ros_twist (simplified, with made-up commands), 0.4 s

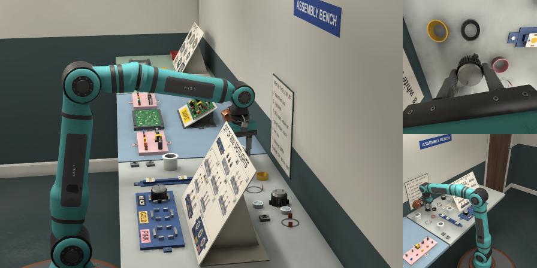R 685 25 71, 0 0 -100, -99 -13 0, 51. Base. Camera 118 -1952 858, 20 92 -33, 98 -21 -1

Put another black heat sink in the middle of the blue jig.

twist: {linear: {x: -0.208, y: -0.090, z: 0.049}, angular: {x: 0.00, y: 0.00, z: 0.18}}
gripper: {position: 0.043}
cmd_vel: {linear: {x: 0.000, y: 0.000}, angular: {z: 0.000}}
